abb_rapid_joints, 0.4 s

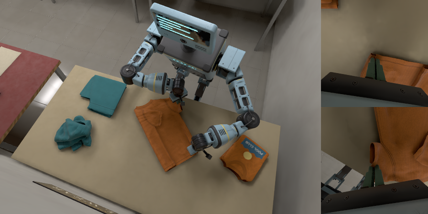R joints 117 5 -92 116 -91 87 52, 314 50 65, -5 3 -100, 86 -51 -6, 5. L joints 101 47 -71 91 78 -97 -80, 551 300 32, -4 1 -100, 86 -51 -4, 2. Torso joints 364. Base. Camera 907 298 1239, -38 -25 -89, -51 86 -3
T_ROB_R: MoveAbsJ [117.2,5.4,-91.5,116.2,-91.5,87.2,51.7], vmax, fine, tool0;
T_ROB_R: g_MoveTo 4.6;
T_ROB_L: MoveAbsJ [100.7,47.1,-71.0,91.0,77.8,-96.8,-79.6], vmax, fine, tool0;
T_ROB_L: g_MoveTo 1.8;
Set_torso [363.6];
Set_base [0.0,0.0,0.0];

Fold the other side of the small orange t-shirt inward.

T_ROB_R: MoveAbsJ [118.9,10.6,-86.4,114.1,-84.9,89.1,44.6], vmax, fine, tool0;
T_ROB_R: g_MoveTo 6.5;
T_ROB_L: MoveAbsJ [103.0,43.9,-71.1,86.9,78.7,-100.3,-80.4], vmax, fine, tool0;
T_ROB_L: g_MoveTo 0.0;
